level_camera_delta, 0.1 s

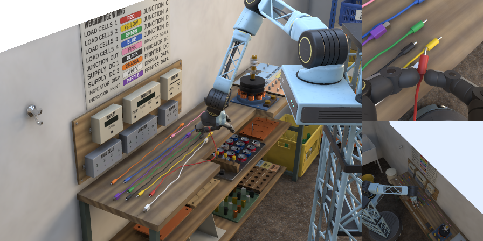R 147 1176 2226, -6 83 55, 96 -12 27, 5, tips 0 -16 159, 30 105 171, 0 12 160, -30 106 170. Base. Camera 2041, 0 45 89, 100 -1 0

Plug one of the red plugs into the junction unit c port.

R456493465501485499495t500515490i500499501m500478486r500499501 B500500500
